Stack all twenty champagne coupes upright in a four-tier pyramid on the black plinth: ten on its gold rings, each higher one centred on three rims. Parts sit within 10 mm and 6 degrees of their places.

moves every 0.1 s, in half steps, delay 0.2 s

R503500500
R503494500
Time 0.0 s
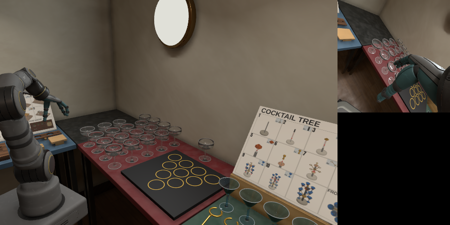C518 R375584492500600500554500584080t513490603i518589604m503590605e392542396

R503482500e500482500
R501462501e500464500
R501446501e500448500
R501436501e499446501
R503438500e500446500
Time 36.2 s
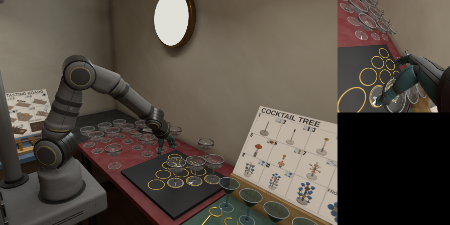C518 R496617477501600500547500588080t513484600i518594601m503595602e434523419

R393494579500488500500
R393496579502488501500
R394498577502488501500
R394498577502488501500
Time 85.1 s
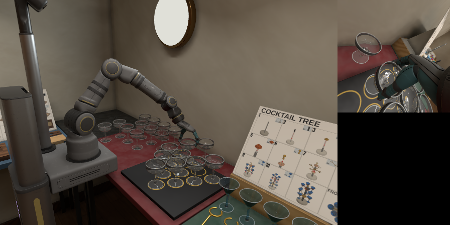C518 R526623510499600500590500456076t513493604i518581605m503582605e437534508

R498516496t500509502i499494501m500496500
Rt500499500i500501500m500501500
Rt500499499i500501500
Rt500499499i500501500m500502500
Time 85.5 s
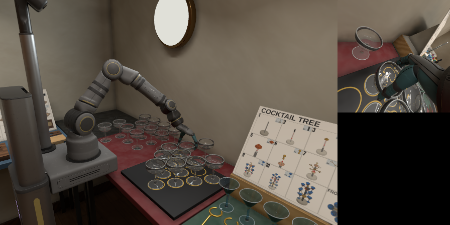C518 R525626509499600500590501456078t512492604i518582605m503582605e437534509

Rt500498499i500502500m500502500
Rt500495497i500503500m500508499
Rt500492496i500511497m500509498
Rt500494497i500508497
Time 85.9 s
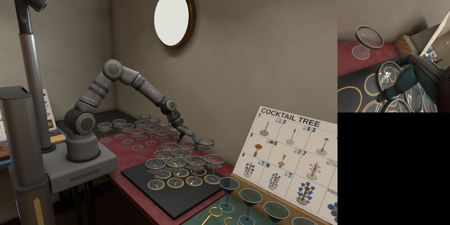C518 R525627509498600500590501456080t513489603i518585605m503585605e438535509

Rt500498499i500505498
R500498500t499502501
R498480499t499504502
R498458499501500498500i500499500
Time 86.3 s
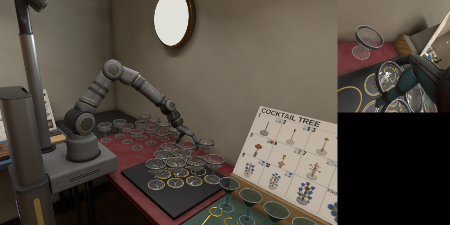C518 R525627509498600499590501456080t513483600i518593602m503593603e438535509

R509446505502498497500t501501501
R522450515501494498500t501498499i500501499m500501499
R547466534500486500500i500503499m500502499
R570482551500474500500
